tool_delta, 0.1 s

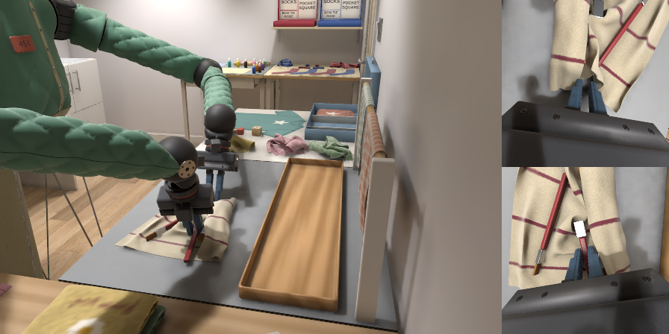R -131 469 784, 8 94 34, 100 -6 -5, 11. L -106 478 959, -9 90 -42, -98 0 22, 13. Base. Camera 494, 0 38 93, 100 1 0

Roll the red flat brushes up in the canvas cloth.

R500500500500500500497 L500500500 B500500500
